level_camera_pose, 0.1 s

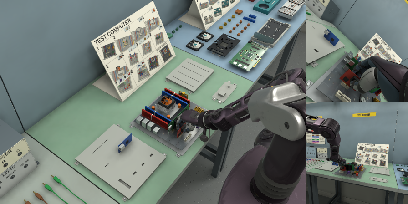R 121 985 811, -23 96 18, -76 -29 59, 12, tips 13 27 104, 24 52 106, 5 51 105, -9 36 47, -19 35 42. Base. Camera 1043, 0 72 70, 100 0 0
R530746453477596518424471559012t500500500i500500500m500500500r500500500l500500500 B500500500

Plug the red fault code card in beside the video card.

R530744453477596518424471559014m500504501l501500501
